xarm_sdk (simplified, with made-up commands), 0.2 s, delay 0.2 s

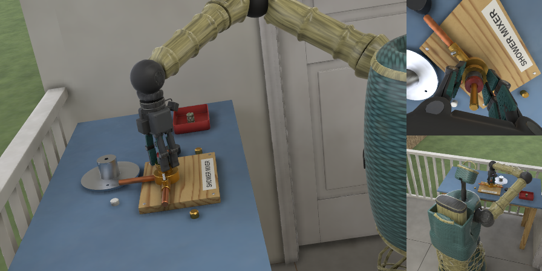R 710 52 80, 0 0 -100, -77 63 0, 46. Base. Camera 163 1272 702, 30 -87 -39, -95 -27 -15
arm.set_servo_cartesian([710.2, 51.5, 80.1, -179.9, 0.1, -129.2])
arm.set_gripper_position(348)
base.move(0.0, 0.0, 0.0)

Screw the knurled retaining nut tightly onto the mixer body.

arm.set_servo_cartesian([710.4, 51.3, 79.9, -180.0, 0.2, -180.0])
arm.set_gripper_position(277)
